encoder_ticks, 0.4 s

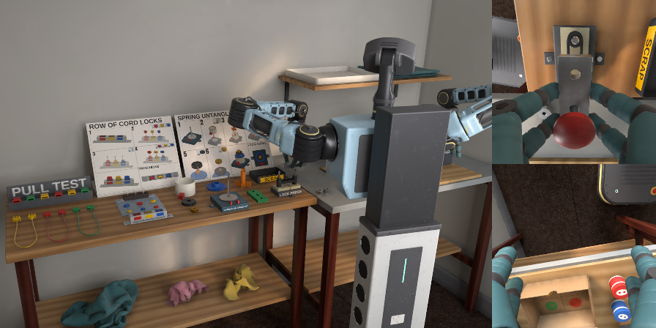R joints 42 136 -40 138 121 -74 -77, 258 -397 969, 0 0 -100, 0 100 0, 112, tips 19 -66 131, 19 66 131, -19 66 131, -19 -66 131. L joints 104 38 -104 103 -80 83 73, 461 127 904, 0 0 -100, 99 17 0, 24, tips 18 20 130, 19 -20 130, -19 -20 130, -19 20 130. Torso joints 620. Base. Camera -1243 782 1540, 91 -24 -33, -25 -97 1
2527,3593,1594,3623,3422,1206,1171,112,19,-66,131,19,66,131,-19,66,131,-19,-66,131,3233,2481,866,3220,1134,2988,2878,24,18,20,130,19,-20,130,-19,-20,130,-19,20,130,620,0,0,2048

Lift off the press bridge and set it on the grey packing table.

2529,3594,1594,3623,3423,1205,1170,112,19,-66,131,19,66,131,-19,66,131,-19,-66,131,3199,2253,882,3048,1149,2980,2938,9,18,5,124,19,6,118,-19,6,118,-19,-7,118,620,0,0,2048
